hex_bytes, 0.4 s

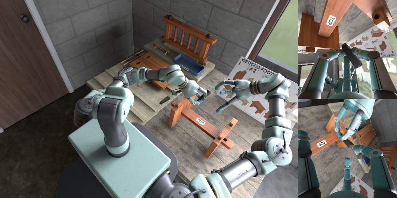R 369 672 587, -63 67 39, 29 -26 92, 87, tips 0 -102 136, 23 13 147, -22 13 146. L 295 739 601, 71 70 -3, -21 26 94, 14, tips 0 20 147, 10 -8 144, -10 -8 144. Base. Camera 1790, 2 78 63, 100 -2 0

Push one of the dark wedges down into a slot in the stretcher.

8117EF94F7C27C58DE6398008008008008008008008008008018047FD800800800FFF800800800800800800800800800800800800
